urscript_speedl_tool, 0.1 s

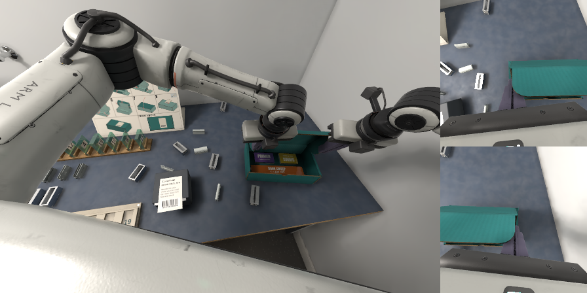R 359 406 305, 3 93 37, 99 4 -16, 2. L 126 407 318, 2 93 37, 100 -4 5, 2. Base. Head 12 52. Camera 559, 0 79 61, 100 0 0

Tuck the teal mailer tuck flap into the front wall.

speedl(in_tool([-0.076, 0.012, 0.040, 0.08, 0.72, 0.00]), a=5) # right
rq_move(255) # right
speedl(in_tool([-0.080, -0.011, 0.040, -0.10, 0.74, -0.02]), a=5) # left
rq_move(255) # left
set_base([0.000, 0.000, 0.00])
set_head([0.00, 0.00])
